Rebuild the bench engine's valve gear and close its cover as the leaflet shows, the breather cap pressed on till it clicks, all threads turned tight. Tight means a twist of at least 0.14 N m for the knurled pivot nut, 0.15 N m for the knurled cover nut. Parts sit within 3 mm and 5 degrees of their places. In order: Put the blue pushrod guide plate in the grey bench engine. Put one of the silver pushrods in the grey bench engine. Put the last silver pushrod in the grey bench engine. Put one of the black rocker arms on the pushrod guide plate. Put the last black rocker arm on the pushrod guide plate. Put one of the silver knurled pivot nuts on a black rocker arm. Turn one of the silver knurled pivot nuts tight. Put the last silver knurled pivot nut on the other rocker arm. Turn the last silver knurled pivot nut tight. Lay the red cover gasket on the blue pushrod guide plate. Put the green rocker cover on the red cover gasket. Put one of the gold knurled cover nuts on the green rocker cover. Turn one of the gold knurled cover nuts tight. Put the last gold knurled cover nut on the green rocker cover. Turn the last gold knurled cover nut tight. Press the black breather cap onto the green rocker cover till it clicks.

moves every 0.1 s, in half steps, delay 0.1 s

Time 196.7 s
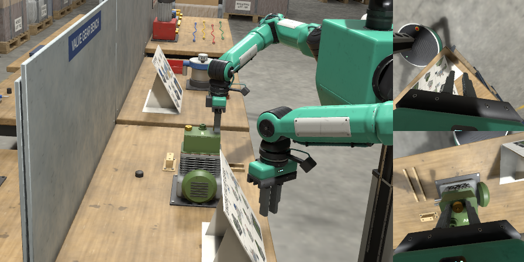C520 R529679734501600499508499400034e582598806 L550664549501600500418501442019e617582491

R502498501500404500500
R502498501500426500466
R503498499500460500500
R502498501500488500500
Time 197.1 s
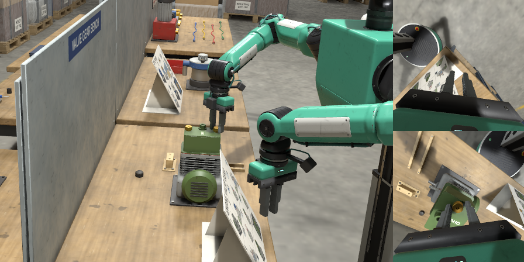C520 R529679734501600499566498425025e582598806 L550664549501600500418501442019e617582491

hold
hold
hold
R504498498500530500500
R504498498500562500500
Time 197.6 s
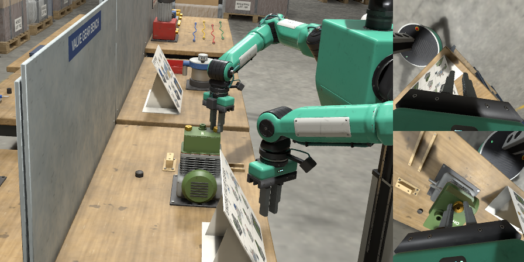C520 R529679734501600499568498426024e582598806 L550664549501600500418501442019e617582491

R504498498500586500500
R504498498500606500500
R504498498500614500500
R504498498500616500500
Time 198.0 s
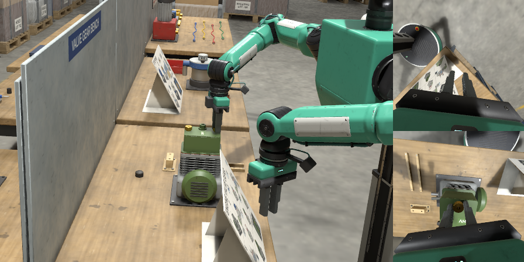C520 R529679734501600499512499401024e582598806 L550664549501600500418501442019e617582491

R504498498500616500500
R504498498501616498500
R504498498501616498500
R505498496500616500500
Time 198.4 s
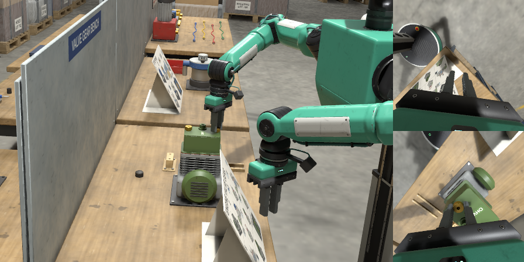C520 R529679734501600499431500427024e582598806 L550664549501600500418501442019e617582491

R505498496500614500500
R503498495500614500500
R503498495500616500500
R502498497498616499500
